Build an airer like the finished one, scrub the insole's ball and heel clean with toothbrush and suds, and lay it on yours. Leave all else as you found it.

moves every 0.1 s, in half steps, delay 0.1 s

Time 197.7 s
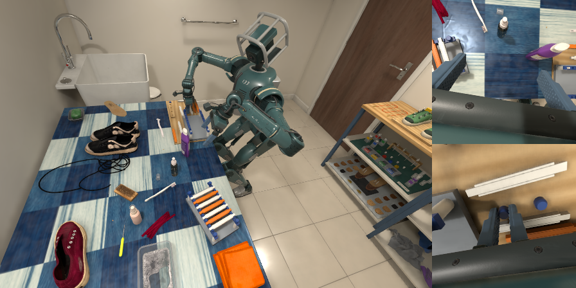C544 R469708543500600500470500595016e480633615 L501648414450587494489500599110e592635397

R507422467501504498500e495460475
R510434447501522498500e487464454
R511446431500542500500e485464438
R515464414500552500500
R517474404500554500500
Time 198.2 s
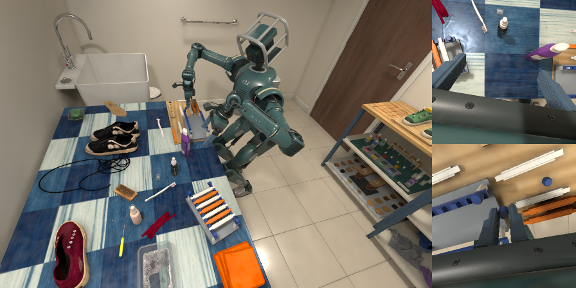C544 R471690532500600500485500599016e478624607 L501648414450587494489500599110e592635397

R518482398500552500500
R518484398498550499500
R518488398498550499500
R518490398500550500500
R518492395499550502500
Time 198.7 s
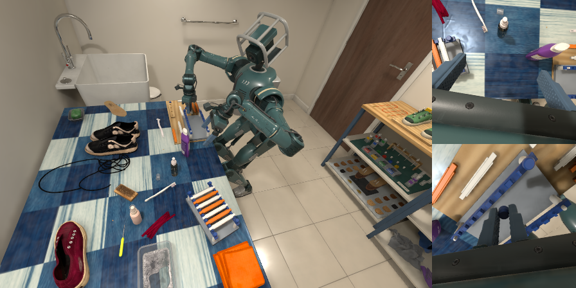C544 R476685507501600501531499595016e475620582 L501648414450587494489500599110e592635397

R518494398499552502500e521494401
R517498407500556500500e526494408
R514506419500556500500
R511526431497538501500
R510542444
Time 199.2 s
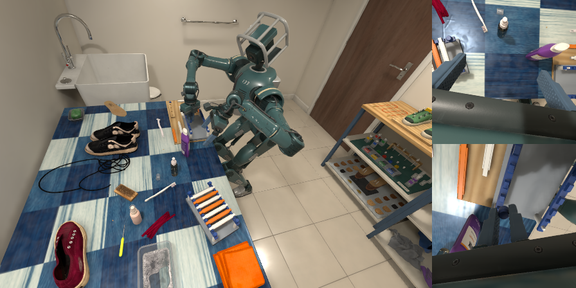C544 R481684482500600501572499570016e481620556 L501648414450587494489500599110e592635397

R504532467
R501512487
R498500499500500500500
hold
hold
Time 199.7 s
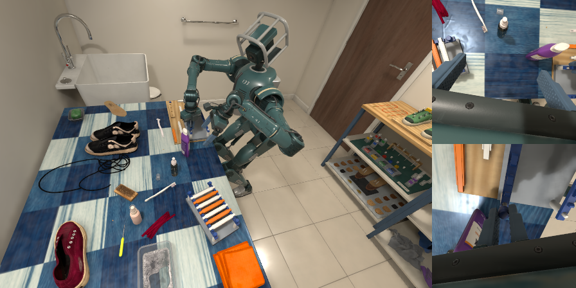C544 R482690474500600500576500565016e483624549 L501648414450587494489500599110e592635397

R503508502
R503516502
R502522501
R500524500
R500524500
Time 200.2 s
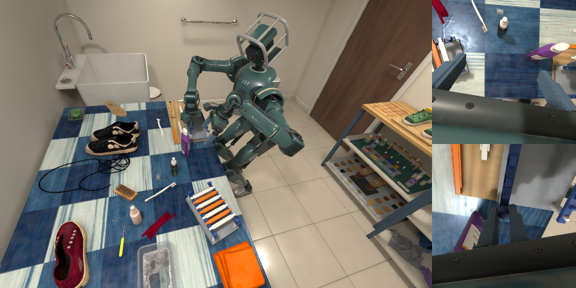C544 R482693474500600500576500565016e483625549 L501648414450587494489500599110e592635397

R500524500
R501530503
R501538503
R501536503
R501532503
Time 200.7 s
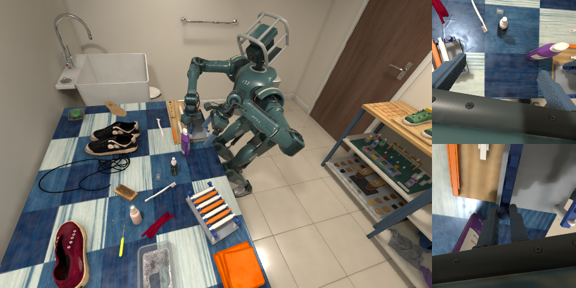C544 R482696474500600499576501565017e483627549 L501648414450587494489500599110e592635397

hold
hold
R501518503
R501506503503500499510
R499502502
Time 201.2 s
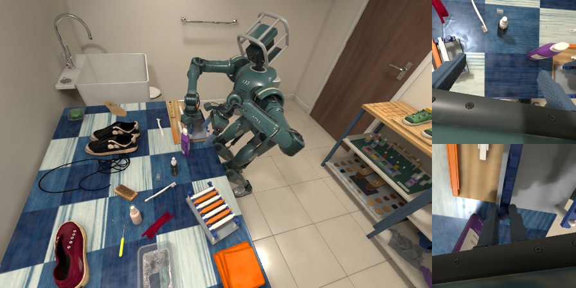C544 R482696474500600499576500565016e483627549 L501648414450587494489500599110e592635397

hold
hold
R500496500
R501466503
R498434511498498499503
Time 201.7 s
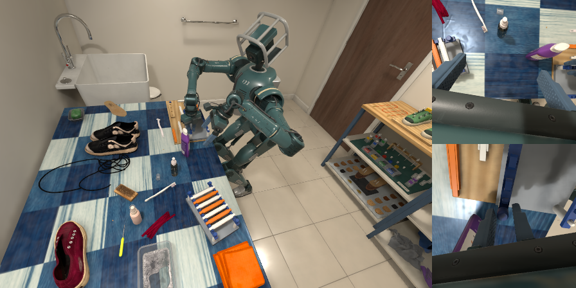C544 R482696474500600500576500565026e483627549 L501648414450587494489500599110e592635397

R491438544500486500500
R484466580500474500500
R479490603500468500500
R477502609500466500500e474488607
R476508611500464500500
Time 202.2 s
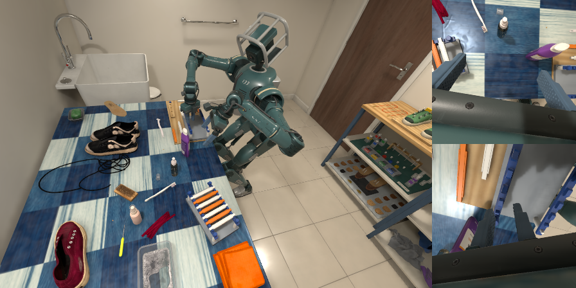C544 R479685488500600500566500575029e478620564 L501648414450587494489500599110e592635397

R476510611500464500500
R478512612500466500500
R479514610503466499500
R477518609503466499500
R478522607500466500500
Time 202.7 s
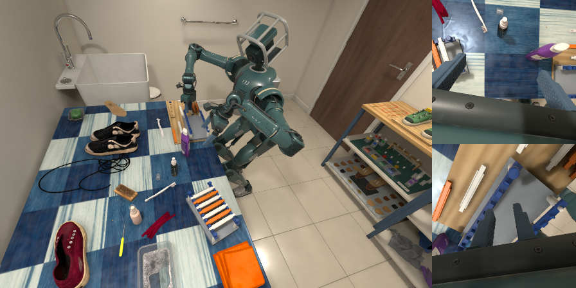C544 R473687517500600500539500592029e475621592 L501648414450587494489500599110e592635397

R478524607500466500500e524516603
R478524607502464501500e531512596
R478528607502462501500e536518592
R480534601502462501500e538522584
R485552576501474498500
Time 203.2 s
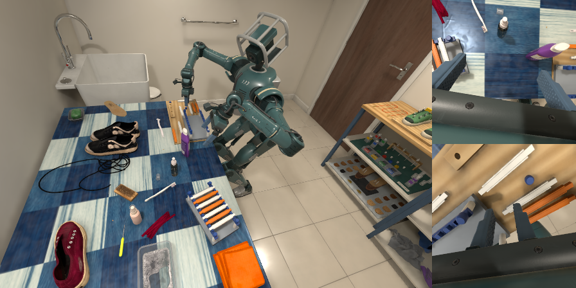C544 R467693545500600500508500600029e482625619 L501648414450587494489500599110e592635397

R490564546
R496546521
hold
R500500500
hold
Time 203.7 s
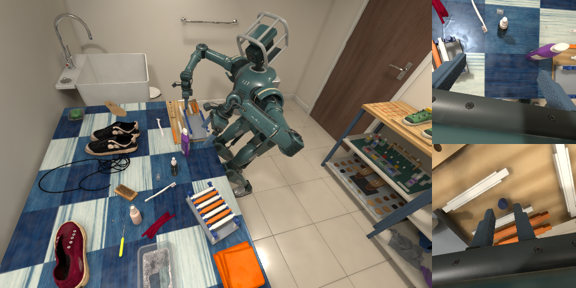C544 R465704556501600500496500600029e486631627 L501648414450587494489500599110e592635397

R498502499
R498514499
R497528498501500503500
R498534499
R501532498500500500471
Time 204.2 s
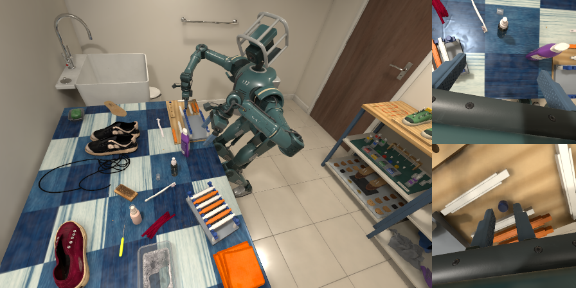C544 R465707556500600500496500600029e486632626 L501648414450587494489500599110e592635397

R501520498
hold
R500500500
R500494500
R502462497
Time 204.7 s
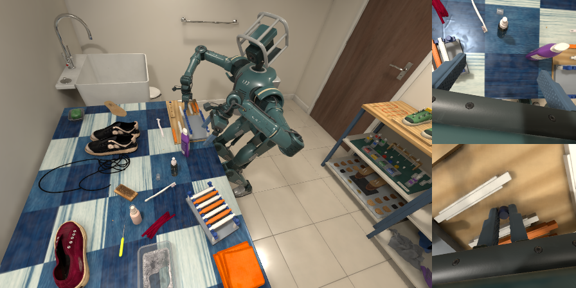C544 R465711556500600500496500600016e485634625 L501648414450587494489500599110e592635397

R507430493500502500500
R517418485500514500500e504462500
R528428475500530500500e499462490
R543446463501548498500
R553462455501562498500
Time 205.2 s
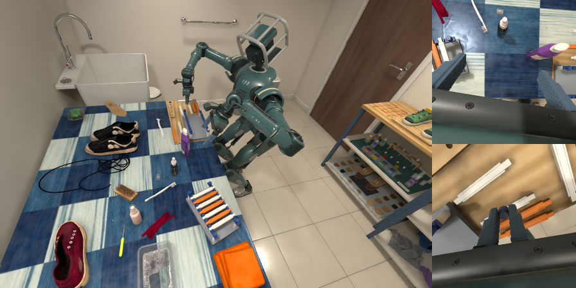C544 R468696553499600500507500600016e486627625 L501648414450587494489500599110e592635397

R560474448500570500500
R562480445500572500500
R562484445498572499500e481474448
R559490450498570499500e484474447
R553502455498560499500
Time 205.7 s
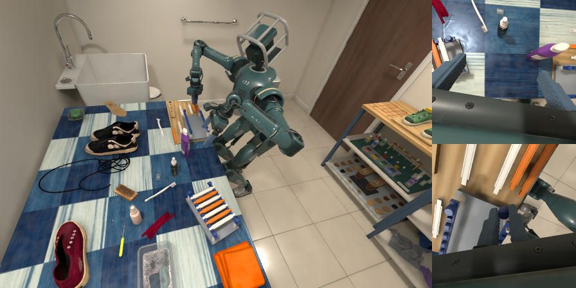C544 R483689540499600501562500579016e481621614 L501648414450587494489500599110e592635397

R544512462501546498500
R525510476500526500500
R508504491500510500500
hold
hold
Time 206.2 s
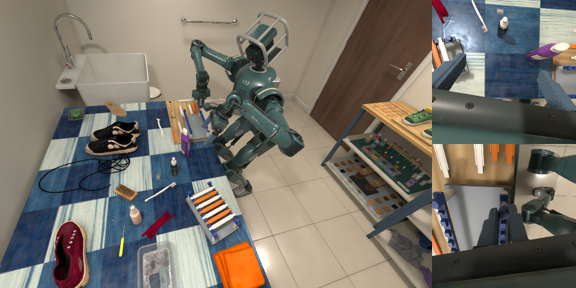C544 R492690532499600501584500553016e478619605 L501648414450587494489500599110e592635397

R501508503
R500518504
R500524504
R499524502
R500524500
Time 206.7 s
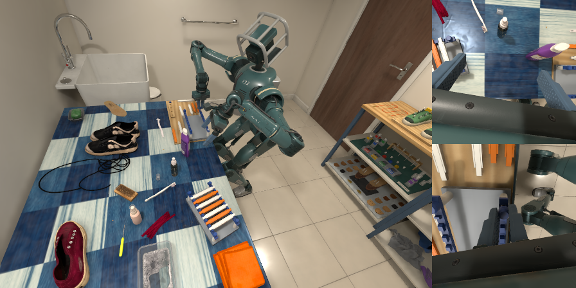C544 R492693533500600501584500553016e478620605 L501648414450587494489500599110e592635397

R500524500
R500528500
R501536503
R501534503
hold
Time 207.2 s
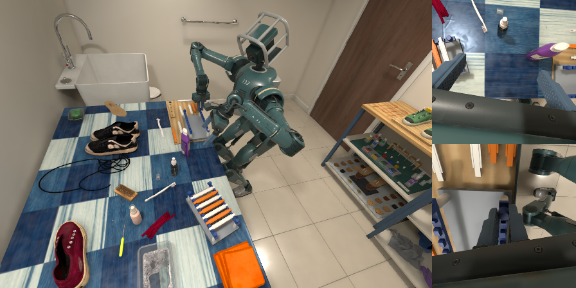C544 R492696532499600500584501554016e477622604 L501648414450587494489500599110e592635397

hold
R501518503
R501506503501500498510
R501504503
hold
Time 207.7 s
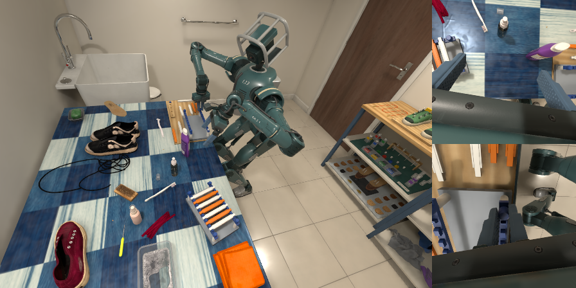C544 R492696533499600500584500554016e477622604 L501649414450587494489500599110e592635397

hold
R499498502
R498470503e507478504
R488444507500502500503
R460452524500506500500
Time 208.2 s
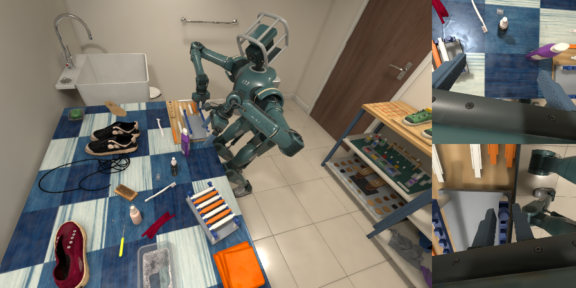C544 R492694533500600501585500553026e478621605 L501648414450587494489500599110e592635397

R431484544500510500500
R414504556500512500500
R413510558500510500500
R413510558500510500500
R413512558500512500500e517514537
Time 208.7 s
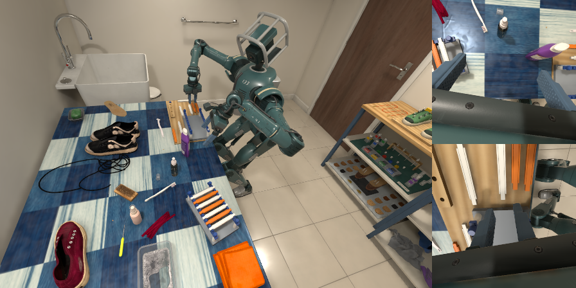C544 R475688544500600500588500547029e483621618 L501648414450587494489500599110e592635397

R413516558500512500500e513510525
R414520556502512501500
R415524557502510501500
R417524556500510500500
R415526555500512500500
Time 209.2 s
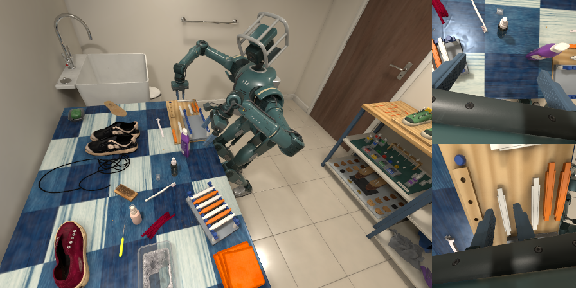C544 R453693558500600500593499538029e486625625 L501648414450587494489500599110e592635397

R418528554499512502500
R434542543501508503500
R454550530502506501500
R477538514
hold
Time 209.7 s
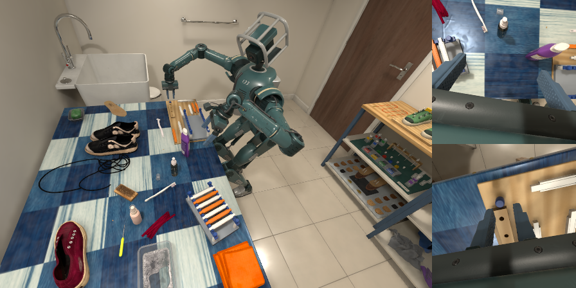C544 R434702570501600500595499530029e485631624 L501648414450587494489500599110e592635397

hold
hold
R500500500
hold
R499508497
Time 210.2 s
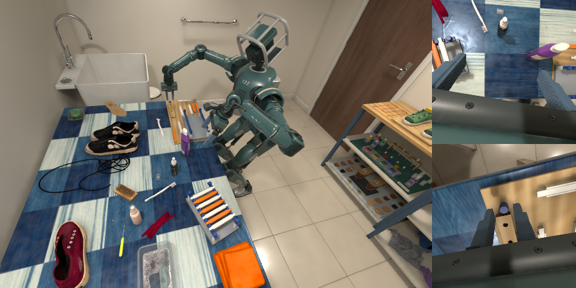C544 R433704571500600500596499529029e484632624 L501648414450587494489500599110e592635397

R500522496499500502500
R500532496
R501532498
R499526497
hold
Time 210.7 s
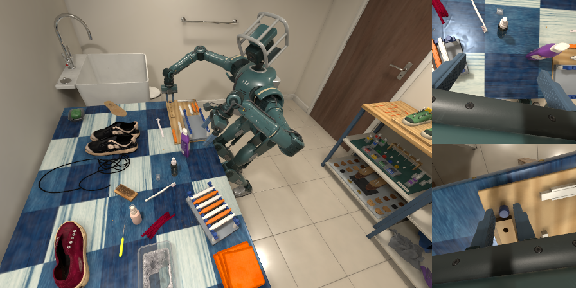C544 R433709570500600500596500529029e484634623 L501648414450587494489500599110e592635397

hold
hold
R500500500500500500471
hold
hold
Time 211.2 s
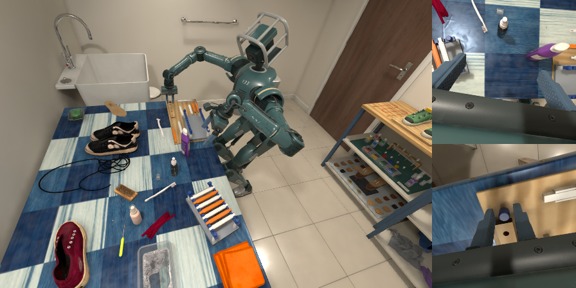C544 R433711570500600500596500529026e483635623 L501648414450587494489500599110e592635397

hold
hold
hold
R500480500e502486501
R500446500e506474506
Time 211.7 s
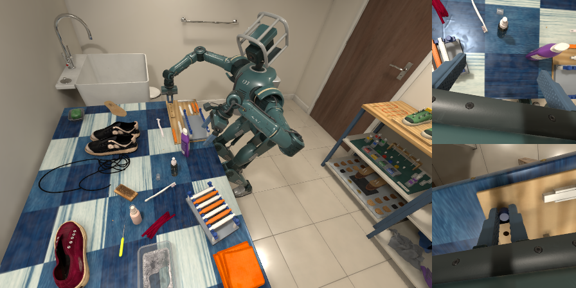C544 R433711570500600500596500529016e483635623 L501648414450587494489500599110e592635397

R508422491e507466507
R521422475e504466500
R538438453
R555460433
R565478421
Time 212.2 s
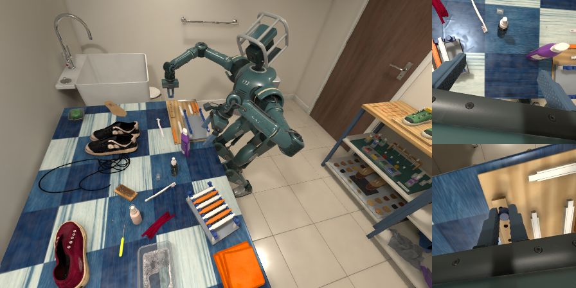C544 R437695565499600500596501529016e485627623 L501649414450587494489500599110e592635397

R570486417
R570488414
R571490415e483480453
R569490416498500499500
R570490417
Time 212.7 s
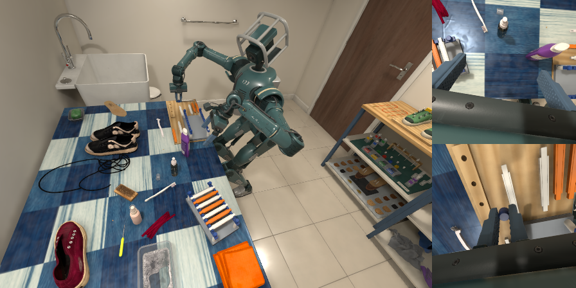C544 R455691544499600501596500529016e481623614 L501648414450587494489500599110e592635397

R570490417
R571492415
R570492414
R570494417e491486418
R570494417e496484414
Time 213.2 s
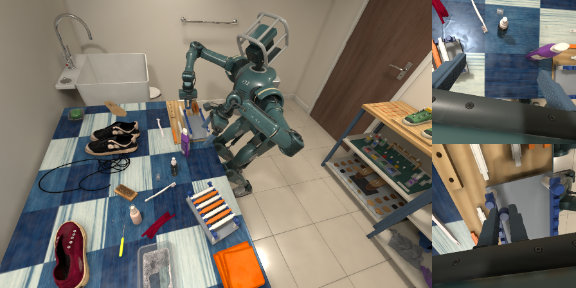C544 R474688522500600500596500529016e476620597 L501648414450587494489500599110e592635397

R569494416e501486410
R569494416
R569494416
R571494415
R570496417
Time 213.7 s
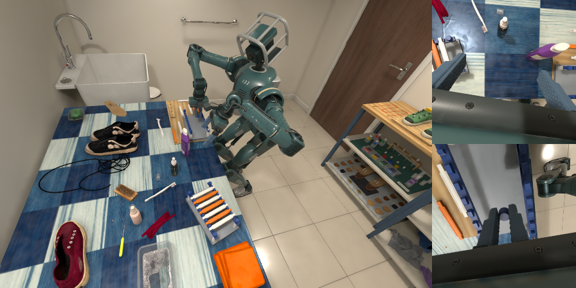C544 R492687500499600500596500529016e477617573 L501648414450587494489500599110e592635397

R566506424
R554522435
R535526456
R516516479
hold
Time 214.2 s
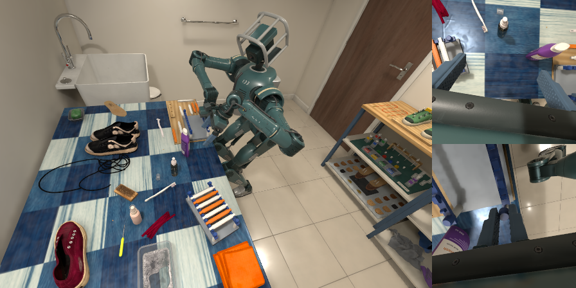C544 R507690483499600500596500529016e483619552 L501649414450587494489500599110e592635397

hold
hold
R501502503
R501504506
R500508504
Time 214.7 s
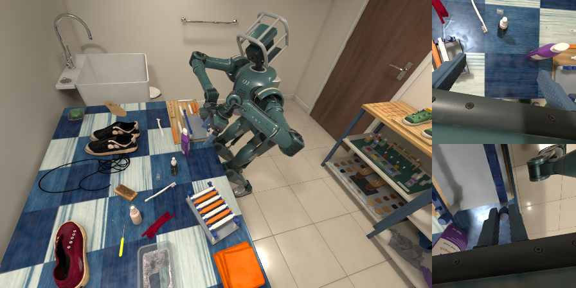C544 R508691482500600500596500529016e483619552 L501648414450587494489500599110e592635397

R499510502
R500516500
R500520500
R500524500
R500526500
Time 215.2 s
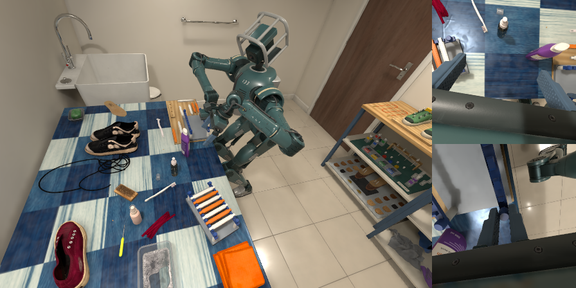C544 R508694483500600500596500529016e482621552 L501648414450587494489500599110e592635397

R502526501
R501534503
R501534503
hold
hold
